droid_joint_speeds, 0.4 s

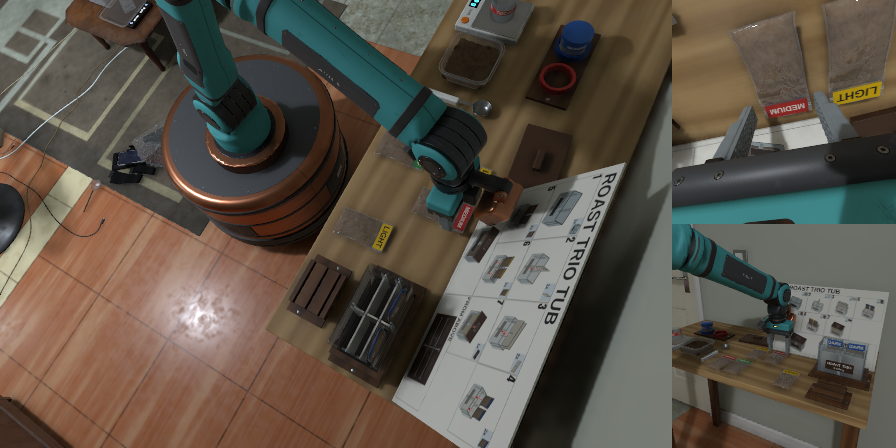R joints -25 12 100 1 61 -9, 724 317 816, 9 6 -99, -54 84 0, 66. Camera 984 97 1640, -39 1 -92, 45 87 -18

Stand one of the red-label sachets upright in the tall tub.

[0.00, 0.02, 0.04, 0.00, -0.06, 0.00, 0.40]
